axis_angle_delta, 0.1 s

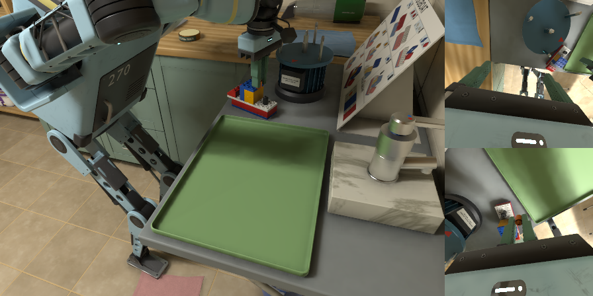R 505 10 126, -1 0 -100, -30 -95 1, 14. L 483 294 300, 0 0 -100, 0 -100 0, 110. Camera 717 -649 475, -34 69 -63, 91 40 -5

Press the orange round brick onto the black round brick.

right position: 0.3 3.8 -0.7; rotation: 0.46 -0.89 -0.01 0.4; gripper: 0.0
left position: 0.0 0.0 0.0; rotation: -0.86 -0.52 0.02 0.1
